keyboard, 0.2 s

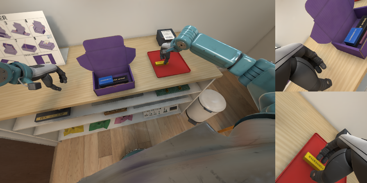R 158 445 508, 0 100 -1, -21 1 98, 29, tips 15 26 124, 21 69 125, 4 71 125. L -337 382 279, 0 100 0, -10 0 -100, 26, tips 15 -26 125, 21 -67 125, 4 -67 126. Base. Camera 528, 0 85 53, 100 0 0

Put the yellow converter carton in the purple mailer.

R> d8 f3 w11 z4 thumb 0 -3 0 index 0 2 0
